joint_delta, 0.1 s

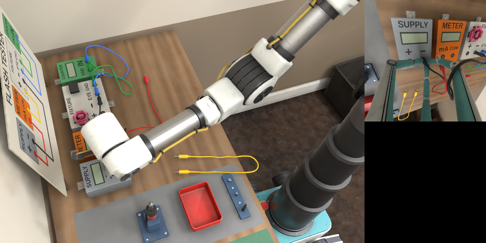R joints 35 -5 -20 58 -8 -102 136, 609 -193 66, -6 -31 -95, -47 -83 30, 6, tips 0 -13 197, 7 6 198, -2 6 198. Torso joints 526. Base. Camera 619 300 981, -21 -51 -84, -95 31 5

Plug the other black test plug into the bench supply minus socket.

R504504490497511497505494t500506499i495496498m502494497 B500500500
